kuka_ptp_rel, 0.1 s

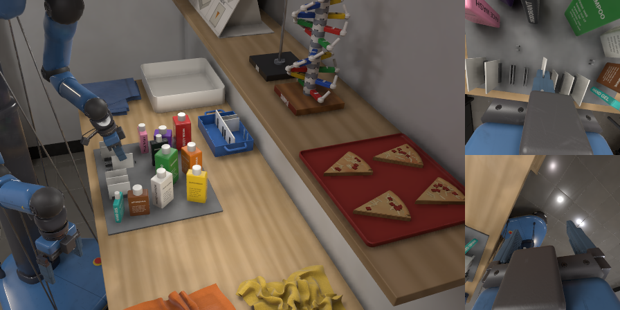R joints 13 4 110 0 -115 -13, 438 -298 152, 0 0 -100, 0 -100 0, 94. L joints -23 -40 134 -16 -88 68, 233 217 105, 20 21 -96, 71 -70 0, 2. Torso joints 732. Base. Camera 1168 -848 1133, -33 73 -59, 90 44 4

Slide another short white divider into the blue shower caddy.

R: PTP_REL {A1 -0.06, A2 0.00, A3 0.01, A4 -0.03, A5 -0.01, A6 0.05}
L: PTP_REL {A1 6.54, A2 2.34, A3 0.06, A4 1.12, A5 -0.72, A6 -6.87}
L: GRIP(0.0)
